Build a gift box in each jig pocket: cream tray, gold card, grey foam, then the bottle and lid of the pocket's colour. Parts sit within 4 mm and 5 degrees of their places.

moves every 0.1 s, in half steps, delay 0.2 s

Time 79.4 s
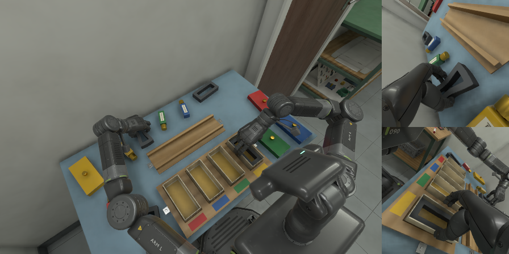C557 R557677336496600501418497443072t515503625i524591625m506590625r490541566l479539559e651650358 L437688360484596522418500442045t515482624i524423625m506422625r490460563l479461557e452651268

R474486565500530500500 L525418476e485466471
R469490576500534500500 L549422459503500497500r500500501e470478450
R465496582501536498500 L567446444504500495500e461494429
R464498584502538499500 L581470433504498495500
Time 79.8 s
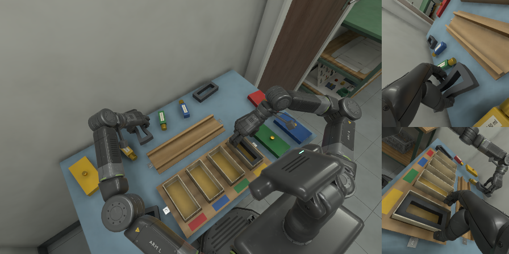C557 R553674345497600501410498456077t515501625i524592625m506593625r490541566l479539559e648648359 L440675359484596523418500442044t515482624i524423625m506423625r490460564l479461558e450644265

R464498585502538501500 L589490427504500495500i500501500
R464498584500536500500 L591496427504500493500l500500501
R466498584500536500500 L591498427504500493500e479510434
R466498584502538501500 L591500427502500492500m500501500e484504439
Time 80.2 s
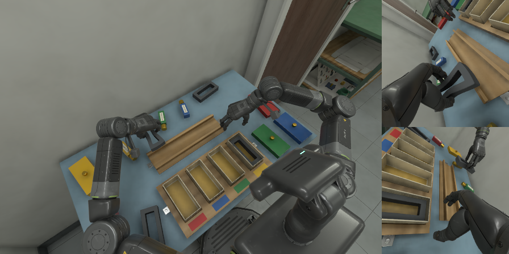C557 R545673363498600501402498481077t515500625i524592625m506593625r490541566l479539559e643648362 L456668346486596525419504442044t515482624i524423625m506423625r490460564l479461558e442644249

R466498584502538501500 L591500426502500492500e487504442
R464496584501538498500 L591500427504500493500e491504450
R464496584501538498500 L590498429504500493500e493502457
R466498584502538501500 L591498427504500493500e496500462
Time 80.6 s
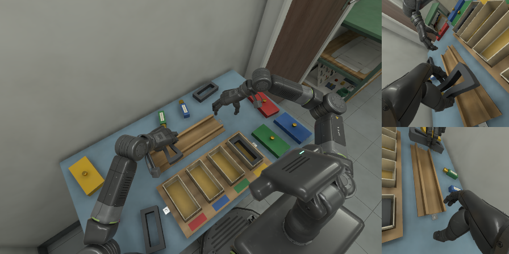C557 R538674381499600501400499508077t515500625i524592625m506593625r490541566l479539559e635648365 L475668331490596528419509441043t515482624i524424625m506424625r490460564l478461559e438646235

R466498584502538501500 L590498429504500493500e497496466
R466496586502538501500 L590498429504500493500
R464498584500536500500 L583502434502500494500
R464500584500536500500 L574504442502500494500
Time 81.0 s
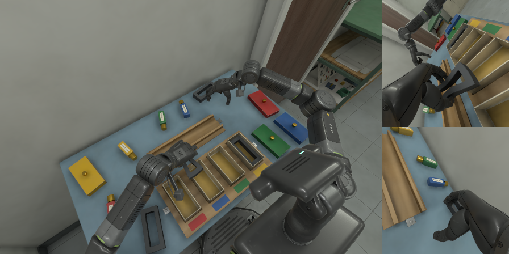C557 R530673399500600501406499535077t515500625i524592625m506593625r490541566l479539559e625646368 L495668317494595531420514442043t515482624i524424625m506424625r490460564l478461559e437645226

R467504582502536501500e431486504 L556506455
R469508576502536501500 L535508470501500496500
R474520565502530501500 L518506486
R478536550502524499500 L506502493
